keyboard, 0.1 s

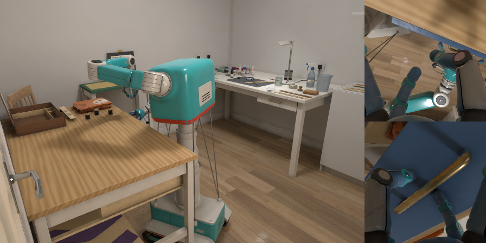R -399 677 1832, -77 34 -54, -28 -94 -20, 35, tips 0 -24 123, 96 0 108, 0 25 124, -97 0 108. L -332 443 1664, 1 100 0, -98 1 -22, 21, tips 0 17 123, 96 0 109, 0 -17 123, -96 0 108. Base. Camera 1383, -1 35 94, 100 2 0

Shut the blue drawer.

R> a5 r1 s4 z6
